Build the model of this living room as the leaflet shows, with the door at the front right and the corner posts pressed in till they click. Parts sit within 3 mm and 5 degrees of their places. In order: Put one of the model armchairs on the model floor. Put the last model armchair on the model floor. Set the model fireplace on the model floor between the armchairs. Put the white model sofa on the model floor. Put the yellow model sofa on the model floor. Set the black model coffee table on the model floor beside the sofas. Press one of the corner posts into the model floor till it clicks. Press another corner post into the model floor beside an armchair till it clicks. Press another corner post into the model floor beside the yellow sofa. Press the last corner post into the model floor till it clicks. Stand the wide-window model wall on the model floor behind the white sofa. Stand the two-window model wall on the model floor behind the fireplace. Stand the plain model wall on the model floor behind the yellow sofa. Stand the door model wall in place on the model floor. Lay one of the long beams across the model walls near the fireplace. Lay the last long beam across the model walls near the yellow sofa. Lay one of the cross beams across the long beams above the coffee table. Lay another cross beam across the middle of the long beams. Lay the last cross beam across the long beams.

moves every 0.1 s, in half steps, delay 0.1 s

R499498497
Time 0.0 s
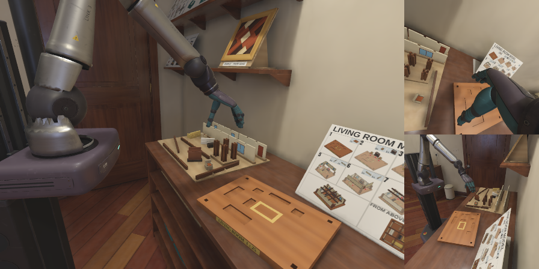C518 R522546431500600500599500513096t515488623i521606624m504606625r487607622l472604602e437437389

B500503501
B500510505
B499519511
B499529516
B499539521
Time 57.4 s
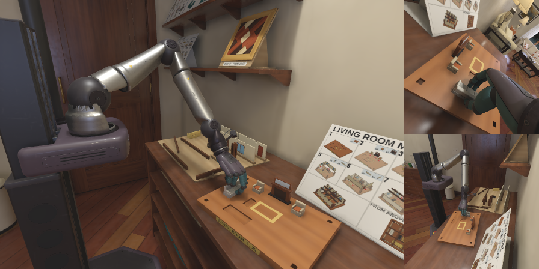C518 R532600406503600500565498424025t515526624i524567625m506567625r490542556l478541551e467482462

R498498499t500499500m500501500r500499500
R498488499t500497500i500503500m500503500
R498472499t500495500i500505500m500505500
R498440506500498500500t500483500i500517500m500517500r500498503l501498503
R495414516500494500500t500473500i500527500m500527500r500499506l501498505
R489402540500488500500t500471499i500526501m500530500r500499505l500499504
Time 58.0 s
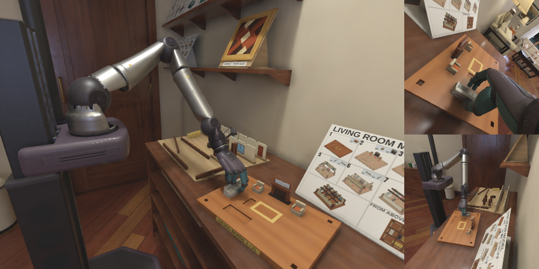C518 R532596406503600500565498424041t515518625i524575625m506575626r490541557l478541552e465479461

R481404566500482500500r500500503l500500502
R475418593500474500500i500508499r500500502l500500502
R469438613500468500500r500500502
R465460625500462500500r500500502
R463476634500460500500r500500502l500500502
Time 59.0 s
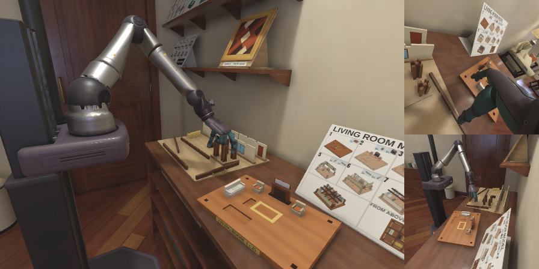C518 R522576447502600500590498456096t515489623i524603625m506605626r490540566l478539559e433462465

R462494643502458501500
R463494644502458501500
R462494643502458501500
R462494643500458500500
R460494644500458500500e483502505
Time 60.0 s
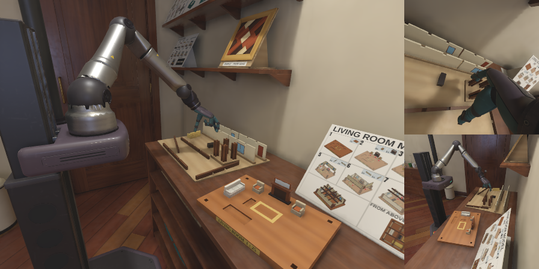C518 R507574505501600501599499512096t515489623i524603625m506605626r490540566l479539559e421463468

R462494643500460500500
R463494644500460500500
R463492644500458500500
R463494641502458501500
R464498640502458501500
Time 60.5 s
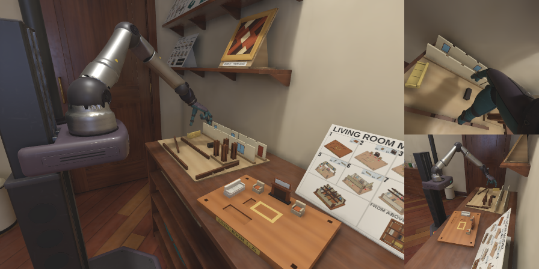C518 R499573534500600500592500539096t515489623i524603625m506605626r490540566l479539559e425467471

R463512634502460501500
R465526628500462500500
R471548612500468500500
R475566593502474501500
R483578563503482500500
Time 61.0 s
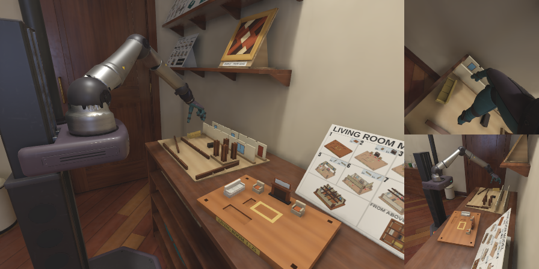C518 R492576560500600499578500562096t515489623i524603625m506605626r490540566l479539559e433478476

R488580539503488500500
R494564518
R497544508
R500524500
R500512497
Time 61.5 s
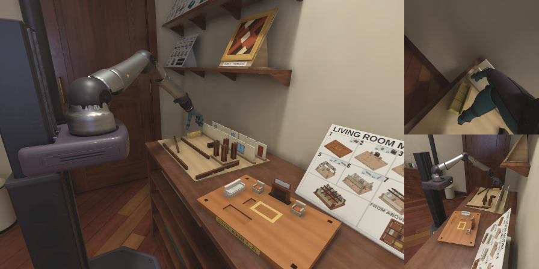C518 R490590569500600500573500569096t515489623i524603625m506605626r490540566l479539559e436492481

hold
hold
hold
hold
R498506499
R497516498
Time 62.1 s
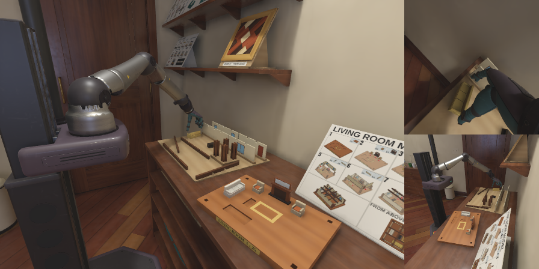C518 R490592569500600500573500569096t515489623i524603625m506605626r490540566l479539559e436493482

R497528498
R497536498
R498542496
R498544496t500507501i500496500m500496500
R500536497500500500500i500496500
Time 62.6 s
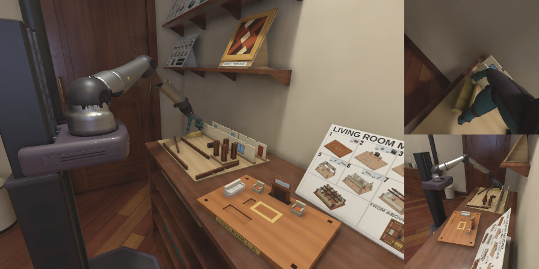C518 R490598569500600500573500569096t515489623i524603625m506605626r490540566l479539559e436497483

R500526497t500506501i500497500m500496500
Rt501500500i500504499m500496500
Rt500501501m500496500
Ri500504499m500496500
R500502497m500496500
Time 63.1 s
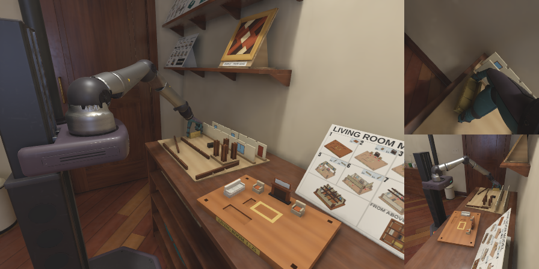C518 R490603569500600500573500569093t515492624i524603625m506598626r490540566l479539559e436501484

Ri500499500m500499500
R500496497t500510502i500496501m500497500r500500499l500500499
R500486497t500516503i500494502m500495500r500500497l500500497
R500468497t501518503i500494502m500493500
R501436493t501516503r500500497l501500497
R501408486500502500500i499494502m500493500r500500497l501501498
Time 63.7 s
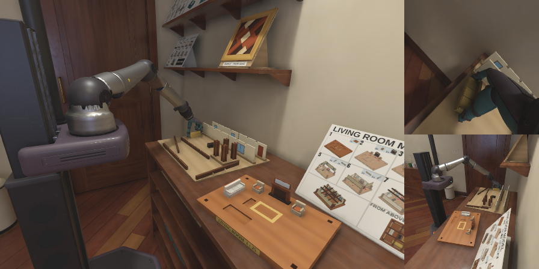C518 R490602569500600500573500569091t515494625i524602626m506597625r490540564l479539557e437500484

R505388468500508500500t500514502r500500497l501501498
R508386448500512500500r500500497l500500498
R513394421500518500500t500512502m500491500r500500497l500500498
R518410400500524500500
R521434379500530500500i500496501m500490500r500501498l500501498
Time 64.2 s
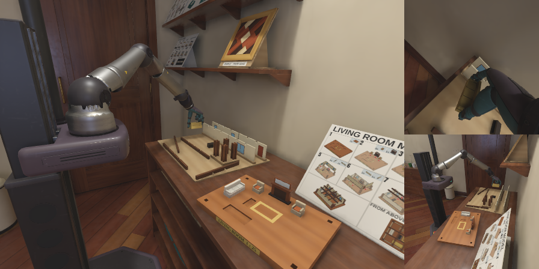C518 R491583563500600500576500565087t515497625i523601626m506598625r491540559l479540554e434482478

R527454366500532500500
R528474357500534500500
R531484351499536502500t499511502r499501499l500501499
R529490347497536500500
R529492347497538500500
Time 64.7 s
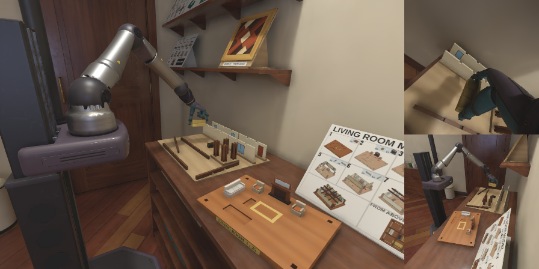C518 R496574537500600501588500547088t515496625i523600626m506598625r490541557l479541552e426467471

R529494347498538499500r500501499
R529494347500538500500
R529494347500536500500
R530494348500536500500
R530494348500536500500
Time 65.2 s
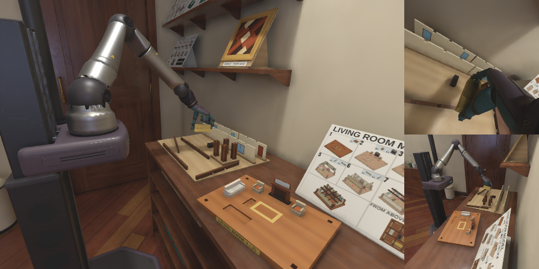C518 R503573508500600500597500523088t515495625i523600626m506598625r490542556l478542551e421460466

R527494349500536500500
R527494349500536500500
R527496349498536499500
R529496347497538500500
R530494348499538502500
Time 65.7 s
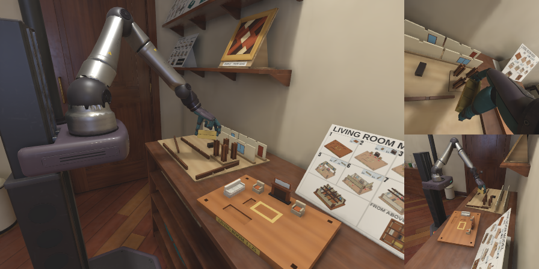C518 R509572478500600501600500499088t515495625i523600626m506598625r490542556l478542551e422456462

R529494347500536500500
R529494347500536500500
R527494349500536500500
R529494350500536500500
R527496349500538500500
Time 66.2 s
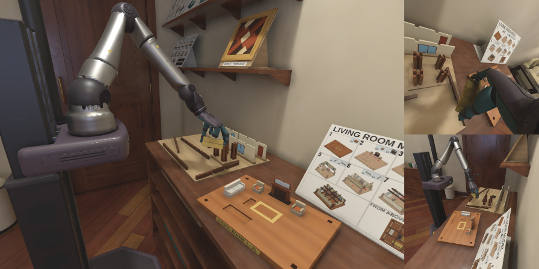C518 R515571449500600500597500474088t515495625i523600626m506598625r490542556l478542551e430453457

R527496349498538499500
R529494347498538499500
R529494350498536499500
R527496349500536500500
R527498349500536500500
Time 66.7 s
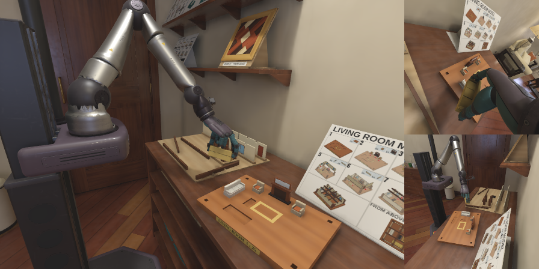C518 R520571423500600500588500453088t515495625i523600626m506598625r490542556l478542551e442452451

R528506351500536500500t499511502i501497501r500501499
R527518356500534500500
R524538369500532500500
R521560382500528500500
R516580406500522500500
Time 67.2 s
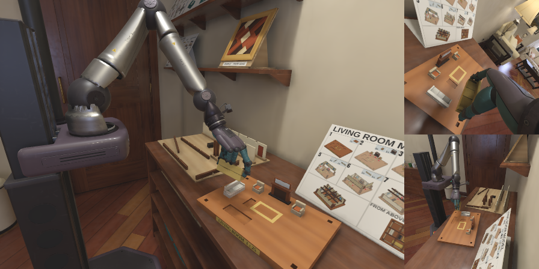C518 R527573391500600501573500431089t515495625i524600626m506598625r490543556l478542551e459454441

R513594429498518499500
R506598454
R504590472
R500570484500504500500
R498546493
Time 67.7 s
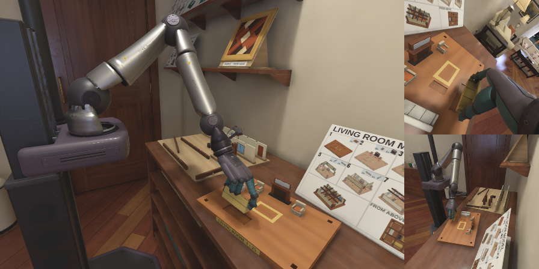C518 R530588378500600500565500424089t514495625i524600626m506598625r490543556l478542551e477468437

R497526498
R500514500
hold
Rt500512502i499498501
hold
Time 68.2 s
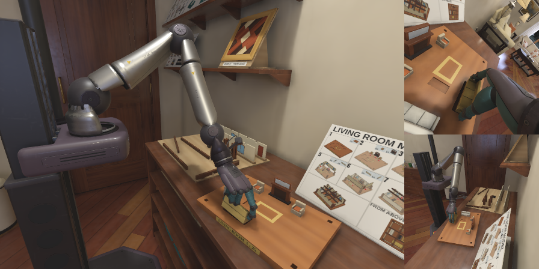C518 R530596377500600500564500423089t514495625i524600626m506598625r490543556l478542551e481473438

hold
hold
hold
R497498500
hold
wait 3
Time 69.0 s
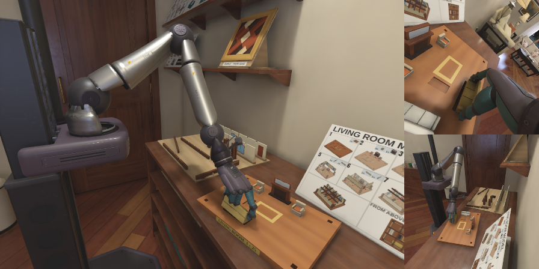C518 R530597377500600500564500423088t515496625i524600626m506598625r490543556l478542551e481473438

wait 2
R500502500498500483500t501511502e498526532
R499506502496498469500
R499512502496498469500
R497514500
R498516499
R500518497
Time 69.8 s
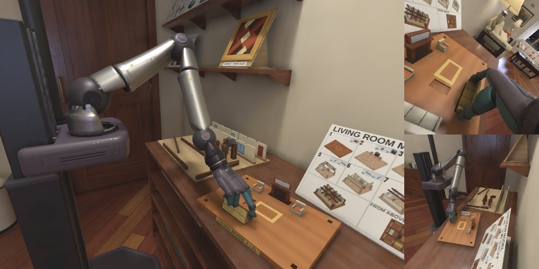C518 R530598377513599498563490423088t515495625i524600626m506597626r490543556l478542551e480480445

hold
R500512497
hold
Rt498513502i500499500m500492501
hold
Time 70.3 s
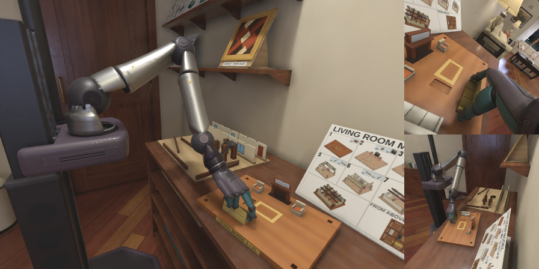C518 R531599377515599499563489423089t516494625i524600626m506596625r490543556l478542551e481482446

hold
R497500498
R497494498
R497488498
R497484498
R498484499
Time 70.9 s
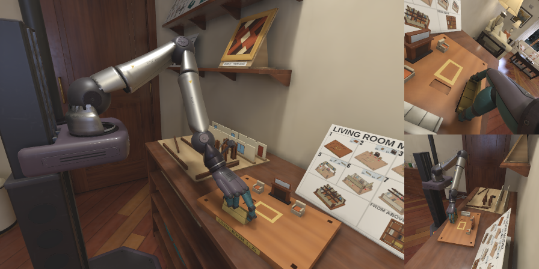C518 R530599377515599498563489423088t514494625i524599626m506596626r490543556l478542551e481481445

hold
hold
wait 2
Rt501512502i499500500
hold
hold
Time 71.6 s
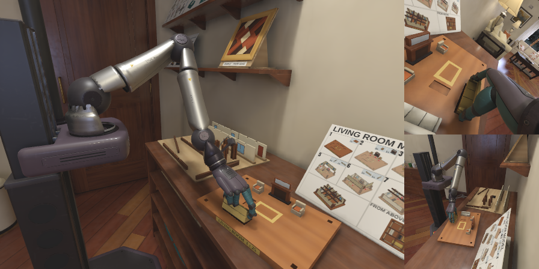C518 R530597377515599498563489423088t514495625i524599626m506596626r490543556l478542551e480479445

R500498497501500498500
R497496498505500494500
R495494496510502487500
R494492495516502482500
R494490495520502478500
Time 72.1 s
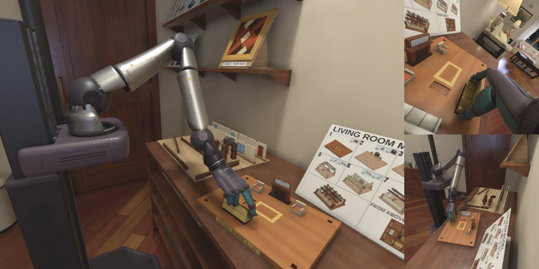C518 R530597377516599500563489423088t515495625i523600626m506597626r490543556l478542551e481479444

R494488495521502476500
R492490497519502476500
R494494498516500480500
R494500498511500486500
R497504498
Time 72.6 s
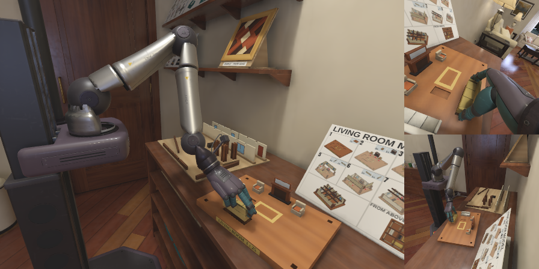C518 R530595377530595511560490421088t515495625i523600626m506597626r490543556l478542551e484475434

Re507508498
R498502499
R500500500501500498500
hold
hold
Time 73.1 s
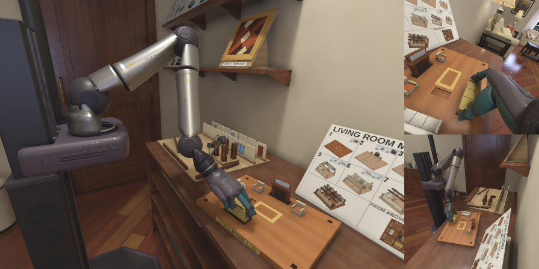C518 R530596377535593515560490421088t515495625i523600626m506597626r490543556l478542551e485476432

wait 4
R497502500500498500500t499511502i501499500
R496504502
R496510502
R497514500
R498518499
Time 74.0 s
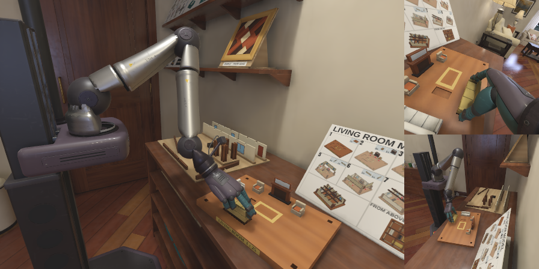C518 R530596377535592515561490421088t514495625i524599626m506597626r490543556l478542551e486477432

R498518499
R498514499
hold
hold
hold
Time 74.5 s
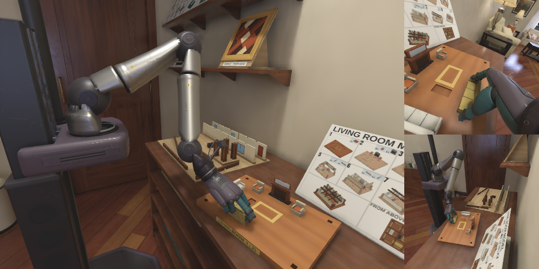C518 R530599377535592516561490421088t514495625i524599626m506597626r490543556l478542551e487480432

R498492499
R498484499
R498480499t501512502i499500500
R497478500501498498500
hold
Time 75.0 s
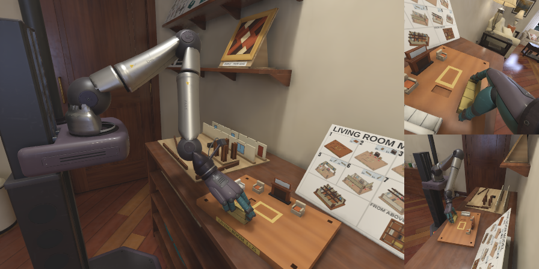C518 R530598377535592515561490421088t514495625i524599626m506597626r490543556l478542551e487478432

R498490499
hold
hold
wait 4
R502500501
hold
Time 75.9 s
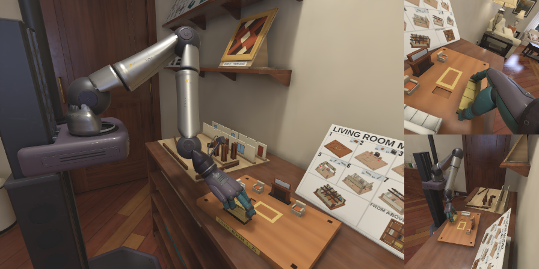C518 R530596377535592516561490422088t515496625i523600626m506597626r490543556l478542551e486476431

R502508501
R500514500
R500518500t499511501i500499500
R498518499
R498512499
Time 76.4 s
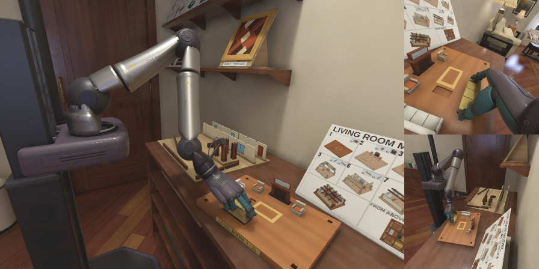C518 R530598378535592516561490422088t515496625i523600626m506597626r490543556l478542551e487478431

hold
R500504500500502500500
hold
R500504500500500500500
hold
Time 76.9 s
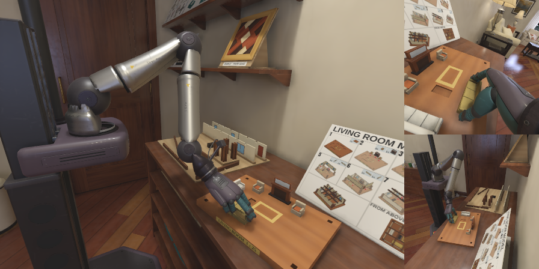C518 R530599377536592516561490421088t514495625i523600626m506596626r490543556l478542551e488480432

hold
R499502502
hold
R499494502
R499488502
R499482502t501512503
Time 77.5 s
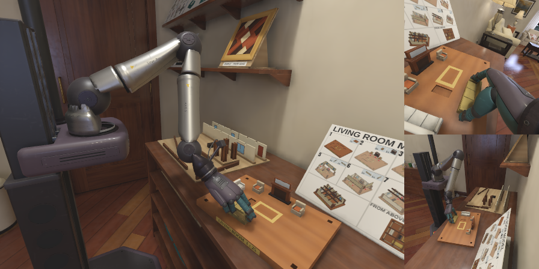C518 R530599377536592516561489421088t514495624i523600626m506596626r490543556l478542551e488480432

R498480499
R498482499
Ri500501500
hold
hold
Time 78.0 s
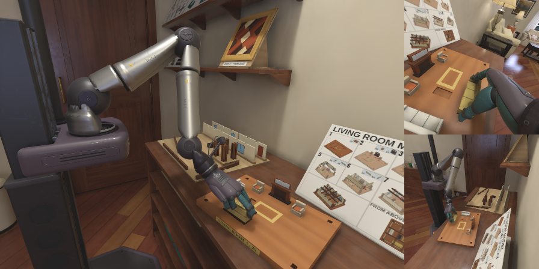C518 R530596378536592516561490421089t515494625i523599626m506597626r490543556l478542551e486476431

hold
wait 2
Rt499511502i500498501m501489500
hold
hold
R497504498498500499500
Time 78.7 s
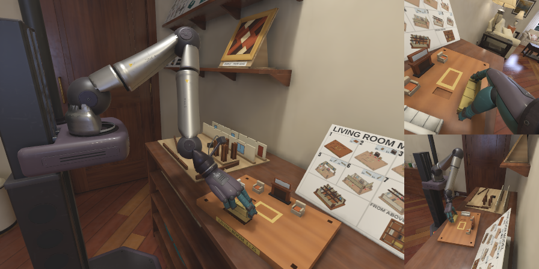C518 R530596378536592516561490421089t515496625i524601626m506599626r490543556l478542551e486476431

R497508498496500499500
R497514498e506526518
R498518499e509528515
R498520499e510526510
R498518499
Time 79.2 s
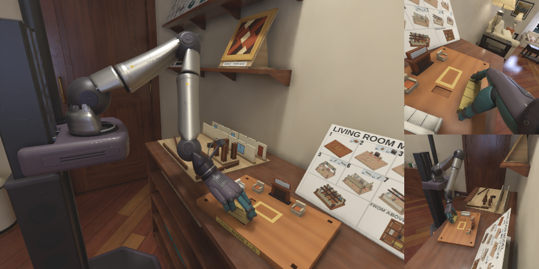C518 R530598377536592514561488422089t515496625i524601626m506599626r490543556l478542551e487479433

hold
R498510499
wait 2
R498500499
R497492500
R498486499
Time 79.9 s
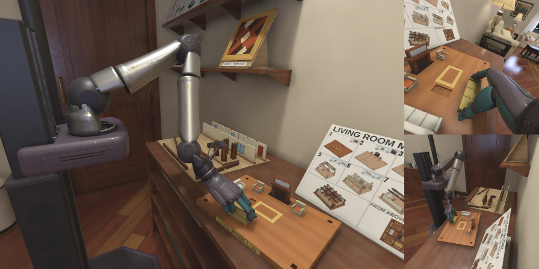C518 R530600377537592514561488421090t515495625i524602626m507598626r490543556l478542551e487481434

R498482499
R498484499
Rt500511502m499489500
hold
hold
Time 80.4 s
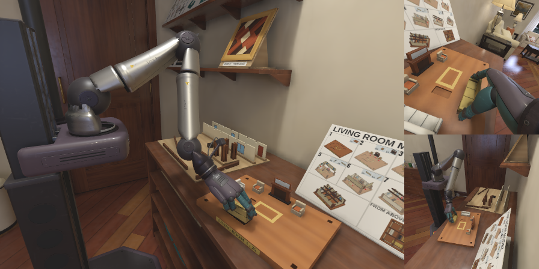C518 R530597377536592514561488422089t515496625i524602626m506599626r490543556l478542551e486479434

hold
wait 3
R498502499503498500500
R498504499503498502500
R500510497503498502500
R498514499
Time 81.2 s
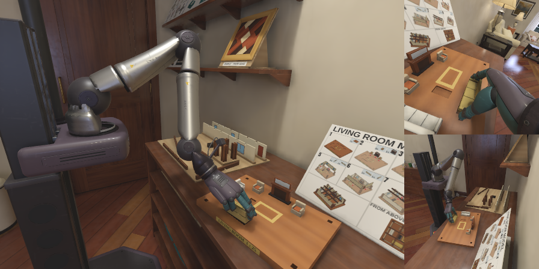C518 R530598377536592515561489422089t515496625i524602626m506599626r490543556l478542551e487478433

R498516499502498501500
R498516499
hold
hold
hold
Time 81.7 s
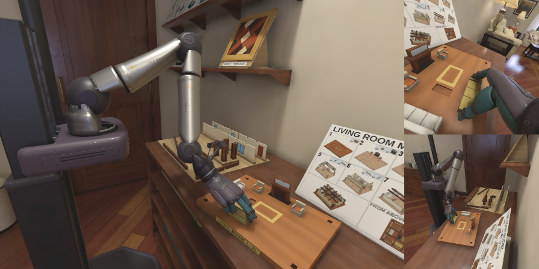C518 R530600377535592516562490422090t516495625i524602626m506598626r490543556l478542551e488480431

R498498499
R497492498
R497486498t498510502i500497501
R497482498
R498484499
hold
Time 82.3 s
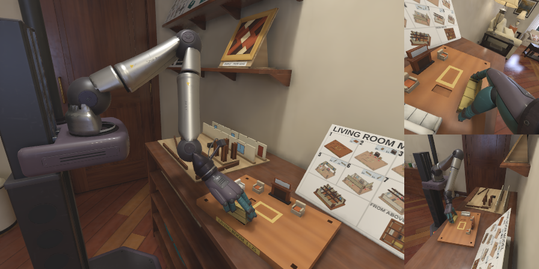C518 R530598377535592516562490422091t515494625i524602626m506598626r490543556l478542551e487478431

hold
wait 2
R500500500503500500500
R502500501504502501500
R502504501
R500508500
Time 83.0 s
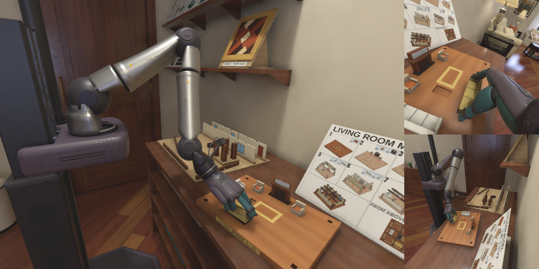C518 R530597377535592517562491422090t514494625i524602626m506598626r490543556l478542551e487477430

R498510499
R498510499
R498508499
hold
R498502499
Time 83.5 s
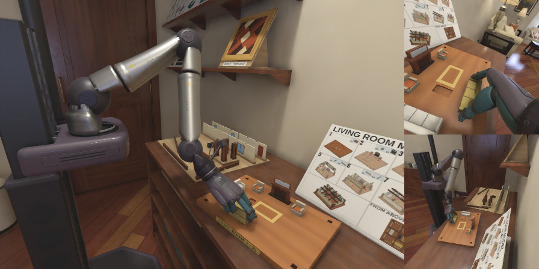C518 R530599377534592518562492422090t514494625i524602626m506598626r490543556l478542551e488478430

hold
hold
R498502499505502504500
R498502499509502505500
hold
hold
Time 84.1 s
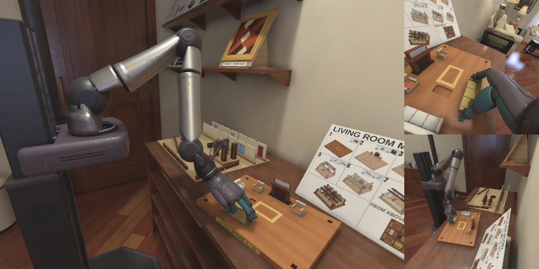C518 R530599377534592519561494421090t514494625i524602626m506598626r490543556l478542551e488477428

hold
Rt501511502i499497501m500490500
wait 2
R497498500
R497494500503502502500
R497492500505502504500
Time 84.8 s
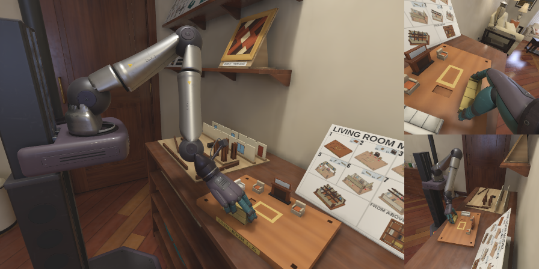C518 R530599377533592520561495421089t515496625i524602626m506598626r490543556l478542551e488476427

R498494499508502503500
hold
hold
R498498499502500501500
hold
